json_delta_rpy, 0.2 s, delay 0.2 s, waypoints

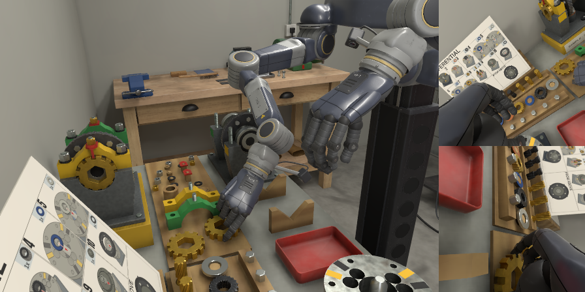R 524 198 14, 34 -26 -91, 62 79 1, 40, tips 16 8 125, 15 83 126, 6 44 66, -10 40 59, -21 40 54. L 419 411 269, 0 0 -100, -100 0 0, 34, tips 15 -22 124, 21 -71 125, 4 -71 125, -13 -72 122, -28 -74 109. Base. Camera 720 835 505, -25 -89 -39, -96 29 -5

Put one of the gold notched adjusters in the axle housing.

{"right": {"position": {"x": 0.4, "y": 0.5, "z": 4.2}, "rotation": {"roll": -0.2, "pitch": -0.1, "yaw": 0.2}, "grip": 0.26, "thumb": {"thumb_x": 1.8, "thumb_y": 34.2, "thumb_z": -6.5}, "index": {"index_x": 3.3, "index_y": -32.9, "index_z": -8.0}, "middle": {"middle_x": 0.0, "middle_y": 0.0, "middle_z": -3.5}, "ring": {"ring_x": 0.0, "ring_y": 1.0, "ring_z": -2.1}, "little": {"little_x": 0.2, "little_y": 0.5, "little_z": -1.9}}, "left": {"position": {"x": -0.2, "y": -0.1, "z": 0.0}, "thumb": {"thumb_x": -0.3, "thumb_y": 0.0, "thumb_z": 0.0}, "index": {"index_x": 0.0, "index_y": -0.1, "index_z": 0.0}, "middle": {"middle_x": 0.0, "middle_y": -0.1, "middle_z": 0.0}, "ring": {"ring_x": 0.0, "ring_y": -0.1, "ring_z": 0.0}, "little": {"little_x": 0.1, "little_y": 0.3, "little_z": 0.0}}, "base": {"forward": 0.2, "left": 0.0, "turn_left": 0.0}}
